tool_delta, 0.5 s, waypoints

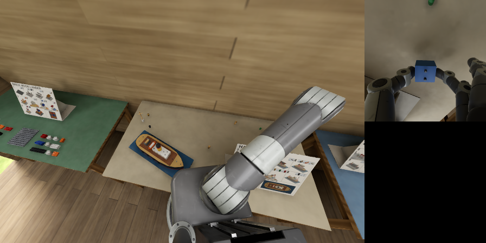R 691 852 421, 4 100 1, 96 -4 29, 38, tips 0 -32 176, 30 100 174, 0 29 177, -30 97 176. Base. Camera 926, 0 82 57, 100 0 0

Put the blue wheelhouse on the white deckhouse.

R506481484500500499486t500515496i500496502m500478493r500500500 B500500500
